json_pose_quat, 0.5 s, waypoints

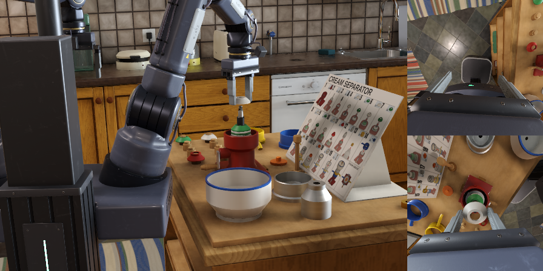R 350 -426 1022, 0 0 -100, -68 73 0, 57. L 374 50 1107, 0 0 -100, 0 -100 0, 110. Base. Camera -1197 -342 1328, 97 2 -26, 1 -100 -4
{"right": {"position": [0.350, -0.426, 1.022], "rotation": [0.002, 0.365, -0.931, -0.002], "gripper": 0.057}, "left": {"position": [0.374, 0.050, 1.107], "rotation": [0.001, -1.000, 0.000, 0.001], "gripper": 0.110}, "base": [0.000, 0.000, 0.000]}

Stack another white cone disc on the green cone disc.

{"right": {"position": [0.350, -0.424, 0.975], "rotation": [0.001, 0.365, -0.931, -0.001], "gripper": 0.051}, "left": {"rotation": [0.000, -1.000, 0.000, 0.000]}}
